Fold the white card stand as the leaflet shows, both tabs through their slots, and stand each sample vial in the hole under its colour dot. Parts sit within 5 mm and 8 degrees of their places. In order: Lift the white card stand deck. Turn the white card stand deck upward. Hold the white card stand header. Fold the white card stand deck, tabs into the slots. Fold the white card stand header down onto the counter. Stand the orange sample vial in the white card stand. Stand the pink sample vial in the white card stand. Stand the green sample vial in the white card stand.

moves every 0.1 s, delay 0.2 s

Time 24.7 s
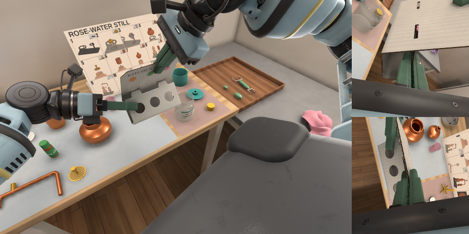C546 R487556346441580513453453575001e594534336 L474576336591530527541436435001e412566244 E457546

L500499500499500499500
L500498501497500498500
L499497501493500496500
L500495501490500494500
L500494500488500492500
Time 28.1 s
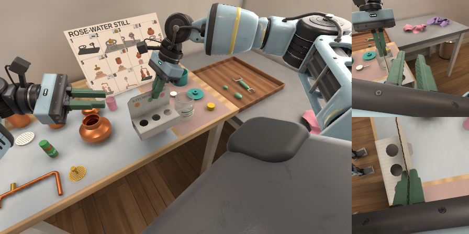C546 R482596363463590479446497584001e574543345 L456568334596519519508547412019e415565247 E457546

R501512500 L500500500552510511500e501501500
R500508500 L500500500552510510500
R500507500 L499500500548509510500
R500505500 L500500500530505506500
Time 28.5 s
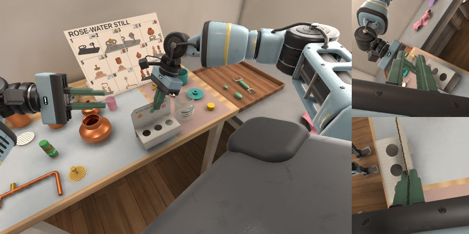C546 R482604363464590477446500584001e573545345 L456568334596519519485597480019e416566247 E457546

L501500500510502502500
L500500501
hold
L500500501500500500500
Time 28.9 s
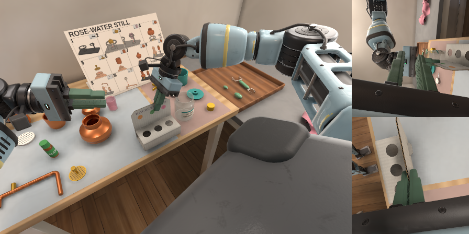C546 R482605363464591477446500584001e572545345 L456568334596519519480598507019e417567248 E457546

R500505500500500500525 L499501500501500501500
L492504496504501507500
R501501501 L484506492507502513500
R507481505500501501500 L479506490509502516500
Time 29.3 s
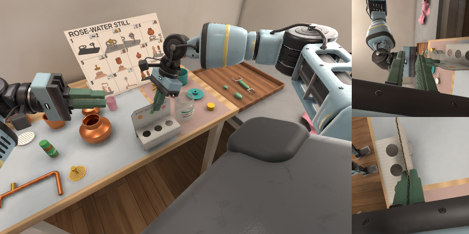C546 R482606362465591477446500584012e572546345 L456568333596520519478597509019e416567247 E457546

R512464508e512486497 L479507489509502516500
R511455509500503501500e511483497 L480507489508503516500
R502457506500505501500e503485499 L480507490508503516500
R482472496499506500500 L479507490508504517500
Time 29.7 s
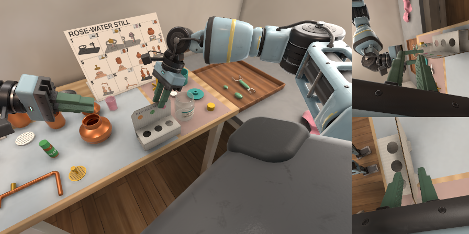C546 R486596365463590478447500585026e576541344 L447571329590539520457587522019e409564242 E457546

R462488486499507500500 L478507489507504517500
R452499481500507501500 L477508489506504516500e485490489
R451502481500507501504 L477507489506505516500
R452503481500507501500 L477506489506506517500
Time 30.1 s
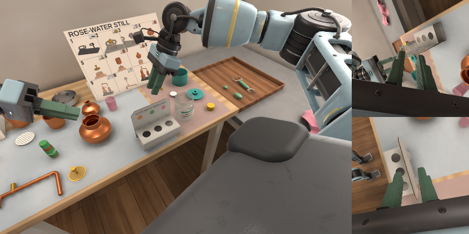C546 R475585362460590481456500590026e568538346 L438574325579558521438571534019e402561237 E457546

R453503481500507501500e462496502 L477507489506506517500
R453503481500507502503e462495500 L477507489505506517500
R452503481500507502505e460497498 L476507488504506517504
R452503481500507501500e459496495 L475506488504507517500
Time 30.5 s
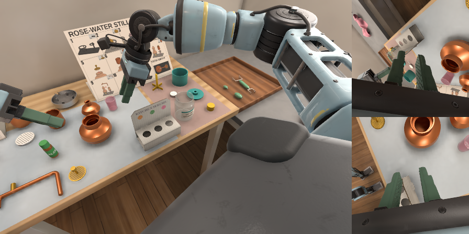C546 R454586354458589485466499594033e551536347 L428577320564574522426550546019e397557233 E457546

R453504481499507501503 L475507488504507516500
R452503481500507501500 L474506488503507516500
R452504480500507501500 L474507487502507517504
R452502481500507502500 L474505487501508517500
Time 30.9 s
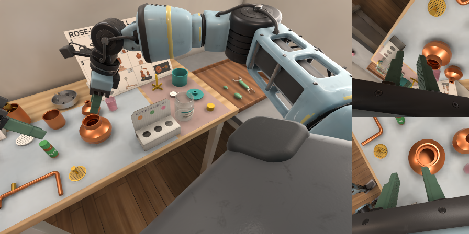C546 R433588346455588489476500597038e532537344 L417581315545586521422527556023e393554228 E457546

R453503482500508502505 L473506486501508517503
R453504482500508501500 L473506486500508517500
R454507482500507501500 L472506486499509516500
R461517485500506501500 L472506486498509516500
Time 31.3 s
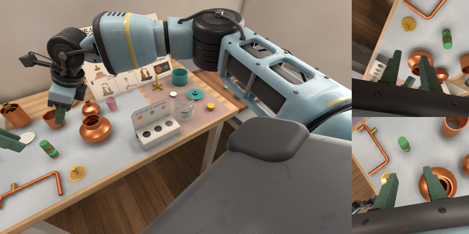C546 R412590338452588494487500599043e513537337 L405584309524595519424506565030e389552223 E457546

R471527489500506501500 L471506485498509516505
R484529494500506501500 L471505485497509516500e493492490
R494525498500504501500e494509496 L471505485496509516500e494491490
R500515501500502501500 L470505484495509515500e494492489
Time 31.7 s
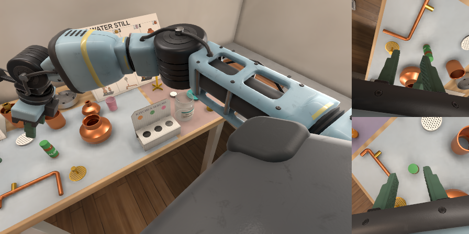C546 R397598332451587498496500600043e500543328 L392586303503599515435490575035e386549219 E457546

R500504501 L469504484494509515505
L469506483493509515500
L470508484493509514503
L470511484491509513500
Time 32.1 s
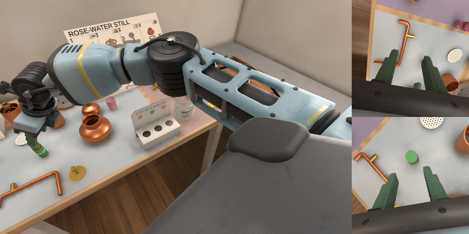C546 R396603332450587499499500600043e500544328 L379588296481598509449483584040e384546215 E457546

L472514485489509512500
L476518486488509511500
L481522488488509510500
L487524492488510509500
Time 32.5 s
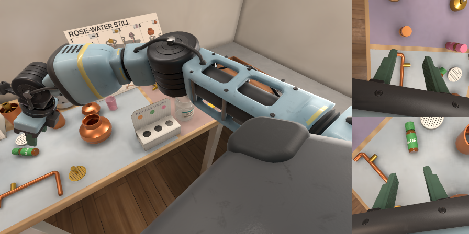C546 R396603332450587499499500600043e500544328 L366593290463593499464487592043e384546213 E457546

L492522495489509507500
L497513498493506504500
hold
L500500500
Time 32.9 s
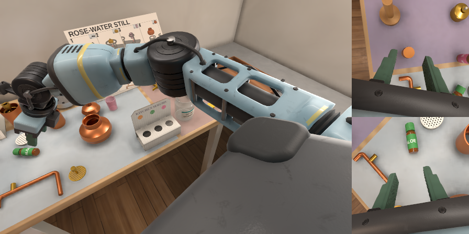C546 R396603332450587499499500600043e500544328 L361602286452587489478499597043e385549215 E457546

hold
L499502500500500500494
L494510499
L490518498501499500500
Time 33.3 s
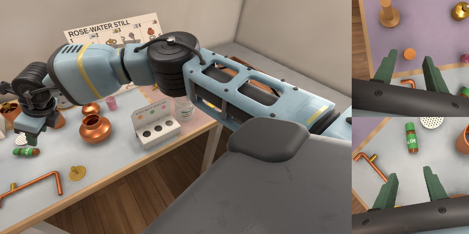C546 R396603332450587499499500600043e500544328 L361603286451587489479500598037e385549216 E457546

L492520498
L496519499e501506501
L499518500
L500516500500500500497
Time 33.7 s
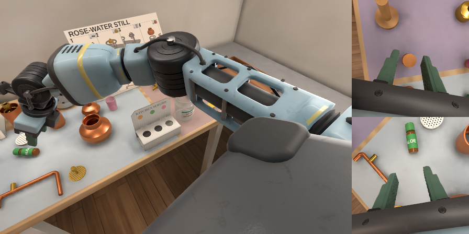C546 R396603332450587499499500600043e500544328 L358611286451587489478500597037e385553215 E457546

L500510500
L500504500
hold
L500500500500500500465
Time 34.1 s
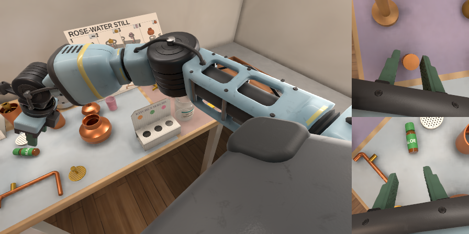C546 R396603332450587499499500600043e500544328 L358616286451587489477500597034e386555216 E457546

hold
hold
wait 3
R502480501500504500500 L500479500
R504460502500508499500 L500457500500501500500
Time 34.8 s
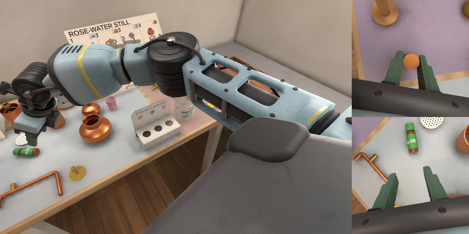C546 R396603332450587499499500600043e500544328 L357616286451587489477500597024e386555216 E457546

R512450504500509499500 L501444501500506500500
R522455506500509498500 L503446501500511500500e494471490
R533463510500510498500 L509447502500513500500
R542473512499510499500 L518450501500513500500
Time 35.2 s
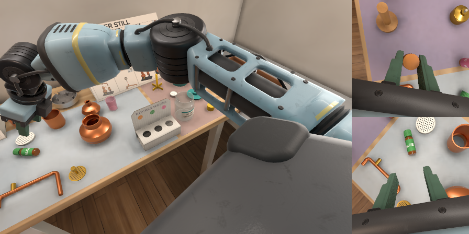C546 R400587333451587505510500600043e505531331 L358598286451587492484499599024e383545213 E457546

R549481514499509499500 L531458500500513500500
R551486514500509498500 L542467499500513500500
R551489514500510498500 L549476499499513500500
R551489514499510498500e546486511 L552483498499513500500
